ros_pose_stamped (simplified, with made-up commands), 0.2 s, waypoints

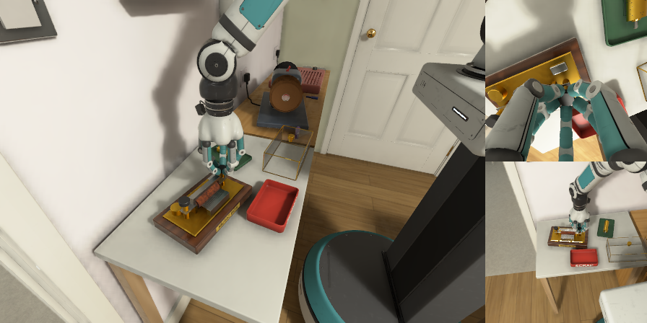R 612 177 96, 0 0 -100, -100 7 0, 18, tips 0 -17 146, 16 -6 147, 10 14 146, -10 14 146, -16 -5 146. Camera 447 606 443, 20 -78 -59, -96 -27 2
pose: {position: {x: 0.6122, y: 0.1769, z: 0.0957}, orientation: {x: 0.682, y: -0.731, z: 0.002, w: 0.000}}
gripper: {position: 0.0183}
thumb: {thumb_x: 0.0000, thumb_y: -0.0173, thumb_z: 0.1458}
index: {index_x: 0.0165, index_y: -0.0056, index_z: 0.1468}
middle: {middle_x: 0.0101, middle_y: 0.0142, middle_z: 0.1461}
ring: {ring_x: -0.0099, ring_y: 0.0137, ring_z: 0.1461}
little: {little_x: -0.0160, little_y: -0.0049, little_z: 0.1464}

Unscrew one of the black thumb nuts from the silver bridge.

pose: {position: {x: 0.6121, y: 0.1761, z: 0.0955}, orientation: {x: 0.739, y: -0.674, z: 0.001, w: 0.001}}
gripper: {position: 0.0038}
thumb: {thumb_x: 0.0000, thumb_y: -0.0090, thumb_z: 0.1415}
index: {index_x: 0.0020, index_y: -0.0010, index_z: 0.1389}
middle: {middle_x: 0.0036, middle_y: 0.0027, middle_z: 0.1391}
ring: {ring_x: -0.0005, ring_y: 0.0027, ring_z: 0.1382}
little: {little_x: -0.0029, little_y: 0.0006, little_z: 0.1392}
